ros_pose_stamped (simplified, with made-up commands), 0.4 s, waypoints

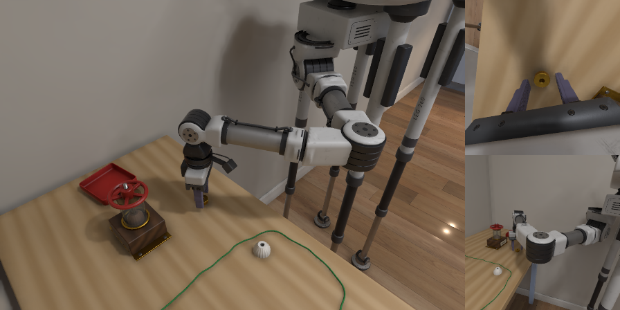R 675 110 887, 1 0 -100, 60 80 1, 48. Base. Camera 876 679 1502, -36 -69 -62, -88 47 -2
pose: {position: {x: 0.6746, y: 0.1101, z: 0.8873}, orientation: {x: 0.317, y: 0.948, z: 0.003, w: 0.006}}
gripper: {position: 0.0484}
base: {forward: 0.0000, left: 0.0000, turn_left: 0.000}

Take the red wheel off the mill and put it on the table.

pose: {position: {x: 0.6956, y: 0.1122, z: 0.9639}, orientation: {x: 0.537, y: 0.840, z: 0.053, w: 0.057}}
gripper: {position: 0.0524}
base: {forward: -0.0002, left: 0.0001, turn_left: 0.000}
